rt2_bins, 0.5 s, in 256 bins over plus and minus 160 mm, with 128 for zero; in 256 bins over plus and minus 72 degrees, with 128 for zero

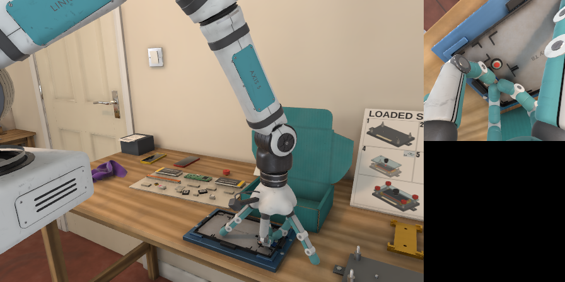R 421 -365 17, 1 2 -100, 98 -19 0, 8, tips 0 -12 132, 109 -35 133, 8 10 132, -7 9 132, -106 -34 135. Base. Camera -210 -449 442, 91 32 -27, 32 -95 -4

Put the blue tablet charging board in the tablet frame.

0 128 128 128 128 128 128 234 128 124 128 129 128 127 130 131 128 125 131 129 126 127 126 128 128 128
